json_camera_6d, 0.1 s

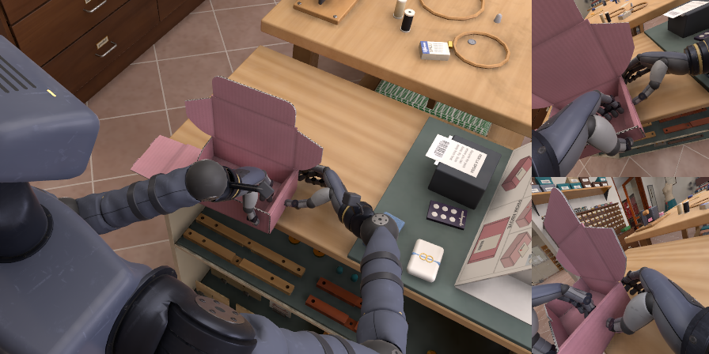R 59 21 1202, -89 6 46, 19 -86 48, 62, tips 15 8 124, 21 85 125, 4 85 125, -13 85 121, -27 87 109. L -10 65 1169, 22 68 70, -36 72 -59, 49, tips 15 -15 124, 21 -78 125, 4 -78 125, -13 -78 121, -28 -80 109. Base. Camera 1800, 3 -62 -78
{"right": {"position": [0.059, 0.021, 1.202], "rotation": [-0.422, -0.511, -0.749, 0.190, -0.857, 0.478], "gripper": 0.062, "thumb": [0.015, 0.008, 0.124], "index": [0.021, 0.085, 0.125], "middle": [0.004, 0.085, 0.125], "ring": [-0.013, 0.085, 0.121], "little": [-0.027, 0.087, 0.109]}, "left": {"position": [-0.010, 0.065, 1.169], "rotation": [0.907, 0.125, -0.403, -0.362, 0.722, -0.590], "gripper": 0.049, "thumb": [0.015, -0.015, 0.124], "index": [0.021, -0.078, 0.125], "middle": [0.004, -0.078, 0.125], "ring": [-0.013, -0.078, 0.121], "little": [-0.028, -0.080, 0.109]}, "base": [0.000, 0.000, 0.000]}

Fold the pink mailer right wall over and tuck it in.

{"right": {"position": [0.059, 0.022, 1.202], "rotation": [-0.421, -0.510, -0.750, 0.186, -0.858, 0.479], "gripper": 0.059, "thumb": [0.015, 0.008, 0.124], "index": [0.021, 0.082, 0.125], "middle": [0.004, 0.084, 0.125], "ring": [-0.013, 0.085, 0.121], "little": [-0.027, 0.088, 0.109]}, "left": {"position": [-0.002, 0.071, 1.169], "rotation": [0.842, 0.214, -0.495, -0.489, 0.691, -0.532], "gripper": 0.034, "thumb": [0.015, -0.018, 0.124], "index": [0.021, -0.078, 0.126], "middle": [0.004, -0.078, 0.125], "ring": [-0.012, -0.078, 0.121], "little": [-0.028, -0.080, 0.109]}, "base": [0.000, 0.000, 0.000]}
